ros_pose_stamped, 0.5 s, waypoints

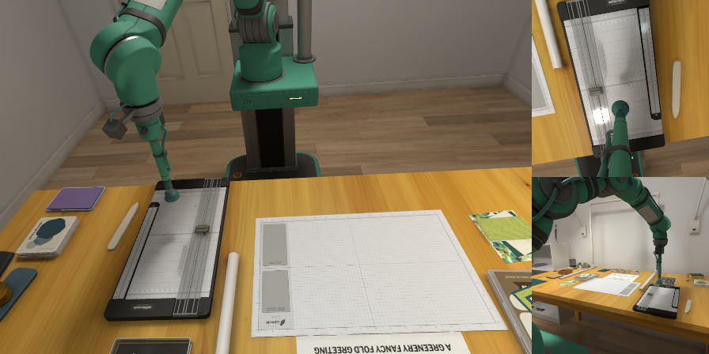R 705 -183 100, 0 -2 -100, 0 -100 2, 40. Camera 1226 66 577, -77 -6 -64, -1 100 -8
pose: {position: {x: 0.7050, y: -0.1834, z: 0.1001}, orientation: {x: 1.000, y: -0.001, z: -0.001, w: 0.012}}
gripper: {position: 0.0400}

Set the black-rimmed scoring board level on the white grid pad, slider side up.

pose: {position: {x: 0.7282, y: -0.1793, z: 0.0617}, orientation: {x: 1.000, y: -0.001, z: 0.002, w: 0.015}}
